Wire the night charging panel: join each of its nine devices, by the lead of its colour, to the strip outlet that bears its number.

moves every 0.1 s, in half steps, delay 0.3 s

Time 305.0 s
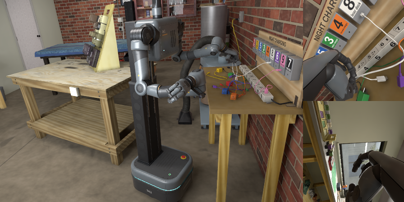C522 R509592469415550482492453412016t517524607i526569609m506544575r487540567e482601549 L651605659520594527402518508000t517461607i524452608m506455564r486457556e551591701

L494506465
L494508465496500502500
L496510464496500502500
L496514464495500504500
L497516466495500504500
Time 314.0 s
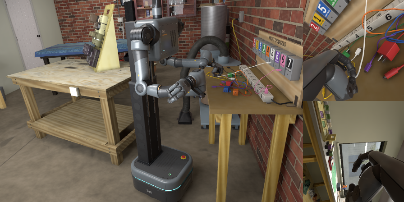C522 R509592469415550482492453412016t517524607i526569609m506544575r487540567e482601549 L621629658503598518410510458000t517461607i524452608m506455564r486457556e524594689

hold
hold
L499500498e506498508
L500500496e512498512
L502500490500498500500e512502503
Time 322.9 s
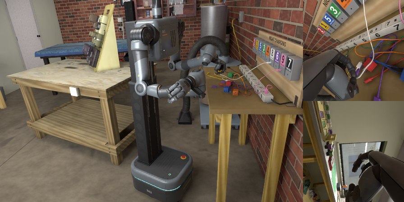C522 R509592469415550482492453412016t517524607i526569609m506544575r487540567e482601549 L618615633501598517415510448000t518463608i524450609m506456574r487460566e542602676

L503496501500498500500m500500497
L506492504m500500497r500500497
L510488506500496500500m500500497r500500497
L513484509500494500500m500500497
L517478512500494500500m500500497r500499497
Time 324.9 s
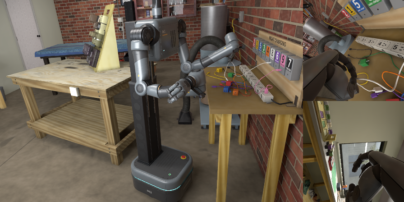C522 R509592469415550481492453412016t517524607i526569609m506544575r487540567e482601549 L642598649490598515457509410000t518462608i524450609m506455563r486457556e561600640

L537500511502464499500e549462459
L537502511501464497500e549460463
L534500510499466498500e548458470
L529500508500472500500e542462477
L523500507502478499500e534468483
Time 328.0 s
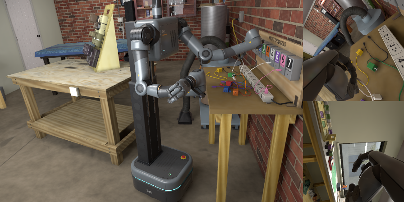C522 R509592469415550482492453412016t517524607i526569609m506544575r487540567e482601549 L660596656483598507518510402000t518462608i524450609m506455563r486457556e588578619

L506496526500492500500
L506502522500494500500
L505506520500496500500e509492500
L502510514
L500514509500498500500
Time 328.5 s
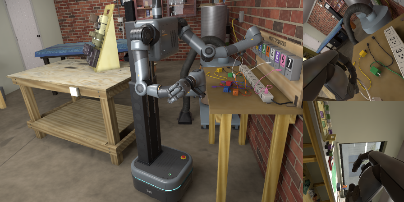C522 R509592469415550482492453412016t517524607i526569609m506544575r487540567e482601549 L662593662482598505525510404000t518462608i524450609m506455563r486457556e593575621

L498518505
L499518503
L500516500
L499512498
L497508499
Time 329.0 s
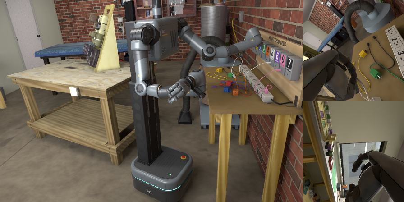C522 R509592469415550482492453412016t517524607i526569609m506544575r487540567e482601549 L662596666482598505528510405000t518462608i524450609m506455563r486457556e594574621

L498504501e499506507
L500502500e499506507
hold
hold
hold
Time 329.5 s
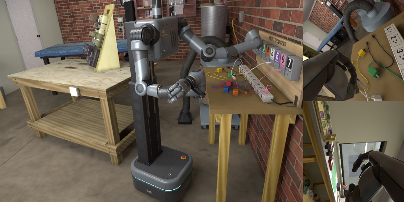C522 R509592469415550482492453412016t517524607i526569609m506544575r487540567e482601549 L662599666482598505528510405000t518462608i524450609m506455563r486457556e593576622

L497500499
L495504498500502500500e495510507
L490508498500504500500e487518511
L488510497500506500500e484520508
L483514493500508500500e477524507
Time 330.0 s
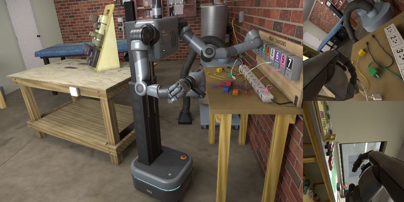C522 R509592469415550482492453412016t517524607i526569609m506544575r487540567e482601549 L662599666482598505528510405000t518462608i524450609m506455563r486457556e593576622

L481518489500508500500e471528509
L479520488500510500500e468530511
L476522487500512500500e463532511
L474522488500514500500e461532512
L474522488500514500500e460530515
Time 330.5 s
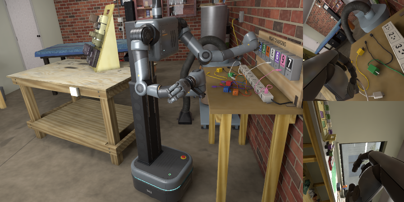C522 R509592469415550482492453412016t517524607i526569609m506544575r487540567e482601549 L658603664483598506521510403000t518462608i524450609m506455563r486457556e585584625

L474524488500516500500e457528516
L472524489498518501500e455528517
L472526487498520501500e454528520
L472526487500520500500e452528525
L471524485500522500500e451526528
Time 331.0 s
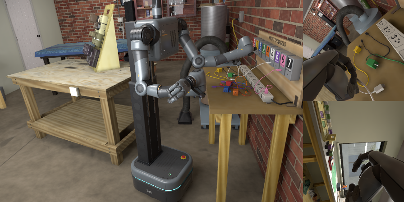C522 R509592469415550482492453412016t517524607i526569609m506544575r487540567e482601549 L651609660484598509507510401000t518462608i524450609m506455563r486457556e574592629

L471524485500522500500e452524530
L472524487500522500500e454522533
L474524488500522500500e457520536
L474524488500520500500e460518537
L476524487498520501500e463514538
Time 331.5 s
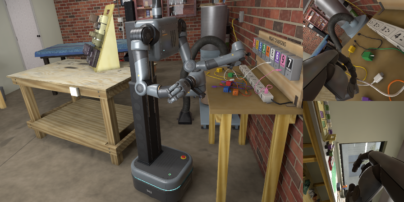C522 R509592469415550482492453412016t517524607i526569609m506544575r487540567e482601549 L644615657486598512489510401000t518462608i524450609m506455563r486457556e563598635

L478522486498520501500e466512541
L479520488500520500500e470510543
L479520488500520500500e473508544
L479520488500518500500e475506545
L479520488500518500500e478504546
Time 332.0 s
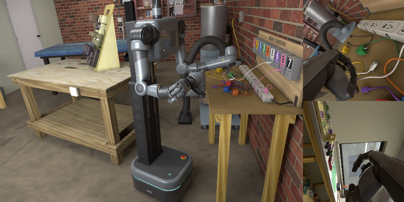C522 R509592469415550482492453412016t517524607i526569609m506544575r487540567e482601549 L637622653489598514469510405000t518462608i524450609m506455563r486457556e552602646

L481520489498518501500e480502545
L481520489498518501500e478500533
L483518488500516500500
L484514490500514500500
L489510492500512500500
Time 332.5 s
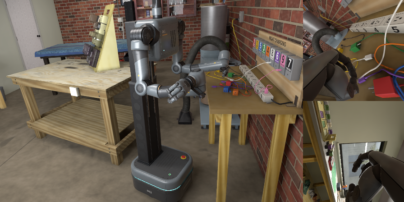C522 R509592469415550482492453412016t517524607i526569609m506544575r487540567e482601549 L631628649492598516451510413000t518462608i524450609m506455563r486457556e544604659

L494508496
L496504497498504501500
L497502499
hold
hold
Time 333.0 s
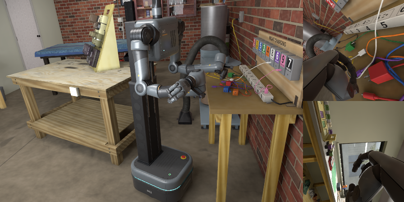C522 R509592469415550482492453412016t517524607i526569609m506544575r487540567e482601549 L628631647494598517443510418000t518462608i524450609m506455563r486457556e540604662

L499502503t501490495
L500506504502502499500t500498501i500501500m500501503r500501503
L499510507500504500500t499516507i502481507m500500506r500501505
L498510510500504500500t499527508i503467509m500502508r500504507
L498508510500504500500i503467507m500499507r500502507
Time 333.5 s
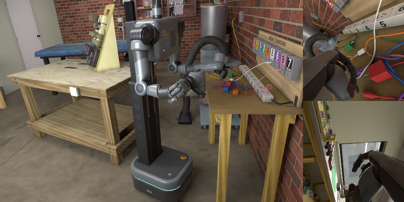C522 R509592469415550482492453412016t517524607i526569609m506544575r487540567e482601549 L628631647493598516442509419000t518462608i524450609m506455563r486457556e540603662

L498508505t500518503m500500506r500500506
Lm500500504r500499504
Li500498500
Lt500502500
hold
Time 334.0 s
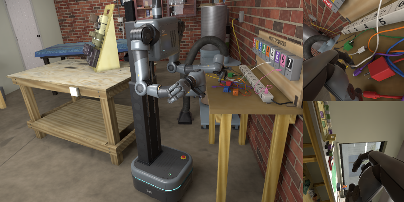C522 R509592469415550482492453412016t517524607i526569609m506544575r487540567e482601549 L628634649494598517440510421035t517488617i527417618m506455572r487460565e538603664

hold
hold
hold
hold
hold
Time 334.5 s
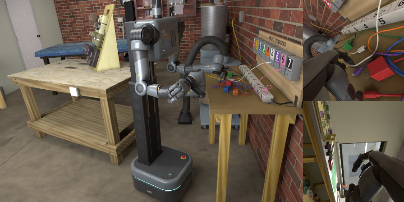C522 R509592469415550482492453412016t517524607i526569609m506544575r487540567e482601549 L628634649494598517440510421040t517492617i527415618m506456575r487460567e538603664

L501498502
L501492502500502500500
L499482503
L500468504500504500500
L502456508500506500500
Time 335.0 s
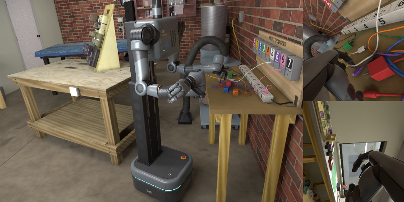C522 R509592469415550482492453412016t517524607i526569609m506544575r487540567e482601549 L628634649494598517440510421040t517492617i527415618m506456575r487460567e538603664

L502450508500508500500
L500448509500508500500
L500448509500508500500e512500512
L501452506500506500500e517500512
L502464504500506500500e513500505
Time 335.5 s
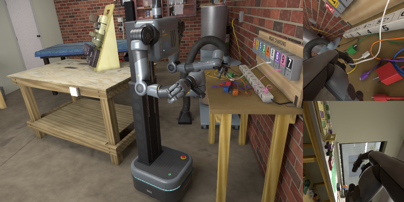C522 R509592469415550482492453412016t517524607i526569609m506544575r487540567e482601549 L628623651495598517435510424040t517492617i527415618m506456575r487460567e539603666

L502476504
L499488503
hold
hold
hold
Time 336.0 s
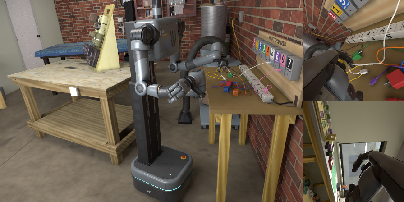C522 R509592469415550482492453412016t517524607i526569609m506544575r487540567e482601549 L628614652496598517432510428040t517492617i527415618m506456575r487460567e541603667

hold
hold
L503496501t501495493i500505493
L504492500500498500500t500489491i499511491
L507486501500496500500t500488492i499512492
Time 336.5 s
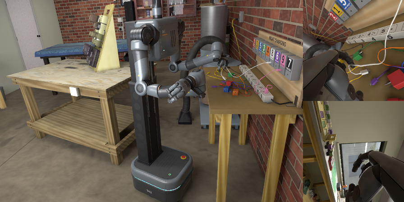C522 R509592469415550482492453412016t517524607i526569609m506544575r487540567e482601549 L628613652496598517432510428040t517492617i527415618m506456575r487460567e541603667

L510482502500496500500t500493497i500501499
L512474503500494500500t501491497i499509497m500500499r500500498
L514466502500492500500t500498499i500503499m500500501r500500499
L517462503500488500500t500495498i499508497m500500499e536500465
L522460505500486500500t501486496i499514494m500500497r500500498e532500442
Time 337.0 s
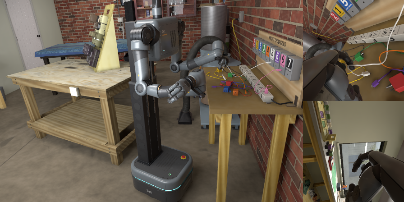C522 R509592469415550482492453412016t517524607i526569609m506544575r487540567e482601549 L629610653496598517433510426023t517481608i526426610m506456575r487460567e544604666

L525460506502484499500t500501500i500500501m500501500r500500501e533496426
L529462504502482499500t500504501i501495502m500500501e537490424
L531466505500478500500e544484425
L536468509500474500500e549476427
L539470512502470499500i500499500e555470431
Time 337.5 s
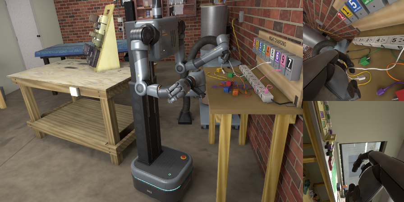C522 R509592469415550482492453412016t517524607i526569609m506544575r487540567e482601549 L635600654494598516442510419005t518469605i525438605m506456573r487460565e553603654

L543474510502466499500e559466438
L543478510502464499500e562462444
L543480510502466499500e559458452
L540484509500468500500e556456460
L540488509500468500500e554454465
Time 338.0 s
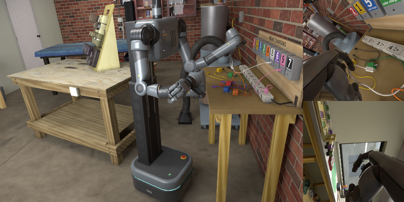C522 R509592469415550481492453412016t517524607i526569609m506544575r487540567e482601549 L644592656489598514465510407018t517478607i526430609m506456575r487460567e568596635

L540494509502468499500e552454470
L540498509502468499500e549454476
L537502509502468499500e547454482
L537504507500472500500e545454487
L532506507499476498500e539460492
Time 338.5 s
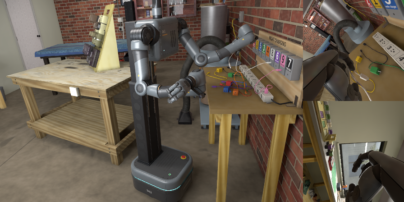C522 R509592469415550482492453412016t517524607i526569609m506544575r487540567e482601549 L655588659484598510496510401018t517478607i526430609m506456575r487460567e583584624

L525510506501478497500e531466496
L520514504500484500500e522476500
L512516503500488500500e516484501
L505518502
L503518501499496498500
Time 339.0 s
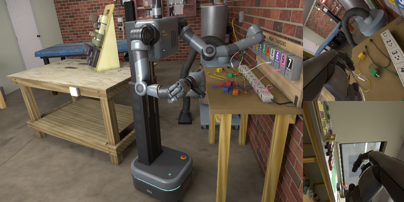C522 R509592469415550482492453412016t517524607i526569609m506544575r487540567e482601549 L665590661482598506522510403018t517478607i526430609m506456575r487460567e595573621

L501516502
L501512502500500500500
L498508501
L498506501
hold
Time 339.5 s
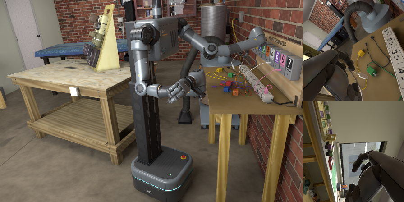C522 R509592469415550482492453412016t517524607i526569609m506544575r487540567e482601549 L667595661482598505529510405018t517478607i526430609m506456575r487460567e597571621

hold
hold
hold
hold
hold
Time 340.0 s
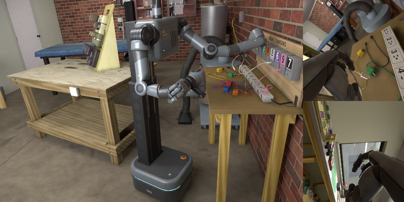C522 R509592469415550482492453412016t517524607i526569609m506544575r487540567e482601549 L666596661482598505528510405018t517478607i526430609m506456575r487460567e596571621

hold
L498500496500502500500
L497502495
L496506491500506500500
L494510487500510500500
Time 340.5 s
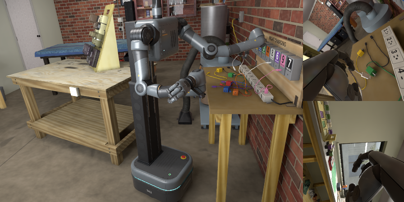C522 R509592469415550482492453412016t517524607i526569609m506544575r487540567e482601549 L666596661482598505528510405018t517478607i526430609m506456575r487460567e596571621

L492514484500512500500e479518497
L492516479500514500500e478526504
L491520478500516500500e475530508
L490522480500516500500e473528509
L489522483500514500500e475524508
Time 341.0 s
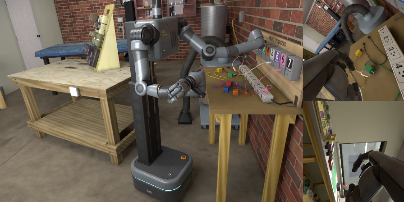C522 R509592469415550482492453412016t517524607i526569609m506544575r487540567e482601549 L665598658482598506522510403018t517478607i526430609m506456575r487460567e593574620

L489520486500512500500e477522507
L490520489500510500500e481520507
L490520494500508500500e482518509
L489518496500506500500e482518509
L486516498500508500500e478520510
